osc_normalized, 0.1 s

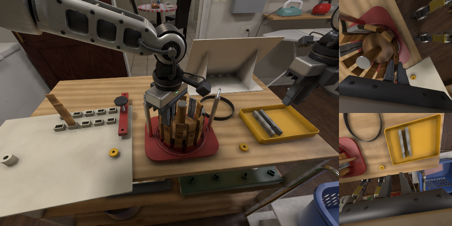R 473 -314 203, 0 0 -100, 25 -97 0, 22. L 407 39 157, 0 0 -100, -85 53 0, 9. Base. Head 5 44. Camera 122 8 462, 71 7 -70, 10 -100 0

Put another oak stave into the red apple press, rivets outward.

[0.000, 0.000, 0.000, 0.000, 0.000, 0.000, 0.60, 0.000, 0.000, -0.031, 0.000, 0.000, 0.000, 1.00, 0.000, 0.000, 0.000, 0.000, 0.000]
